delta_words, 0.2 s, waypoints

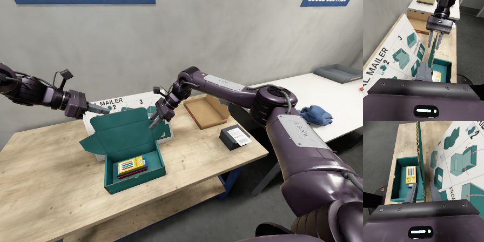R -140 427 463, -68 68 -26, -36 0 93, 32. L -297 325 424, 65 64 40, 52 0 -85, 0. Base. Head -21 41. Camera 632, 0 66 75, 100 0 0

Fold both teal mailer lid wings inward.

R left 15 down 15 near 6 tipaway 0 L right 2 down 12 near 4 tipaway 0 B500500500 E500500
